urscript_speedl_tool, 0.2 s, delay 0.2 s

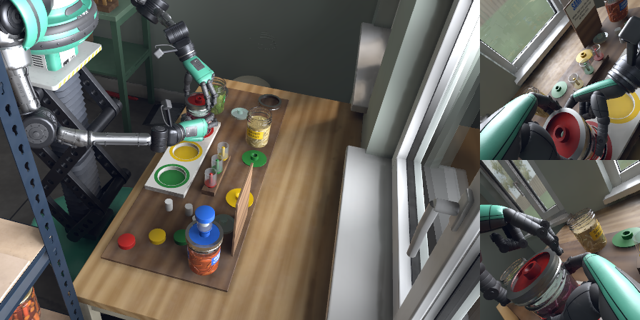R -81 879 1225, 0 31 95, 100 0 0, 74, tips 15 4 125, 23 93 126, 6 92 125, -10 43 56, -22 42 51. L -82 814 1232, 0 100 1, -80 0 60, 82, tips 16 1 125, 24 -96 126, 5 -97 125, -10 -43 56, -22 -42 51. Base. Camera 963, 5 65 75, 100 -7 0

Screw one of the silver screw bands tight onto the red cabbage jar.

speedl(in_tool([0.000, 0.000, 0.000, 0.00, 0.00, 0.00]), a=5) # right
rq_move(99) # right
set_thumb([0.000, 0.000, 0.000]) # right
set_index([0.000, 0.000, 0.000]) # right
set_middle([0.000, 0.000, 0.000]) # right
set_ring([0.000, 0.000, 0.000]) # right
set_little([0.000, 0.000, 0.000]) # right
speedl(in_tool([-0.005, 0.003, 0.002, 0.01, -0.01, 1.97]), a=5) # left
rq_move(76) # left
set_thumb([-0.007, -0.004, 0.001]) # left
set_index([0.000, 0.000, 0.000]) # left
set_middle([0.000, 0.000, 0.000]) # left
set_ring([0.000, 0.000, 0.000]) # left
set_little([0.000, 0.000, 0.000]) # left
set_base([0.000, 0.000, 0.00])
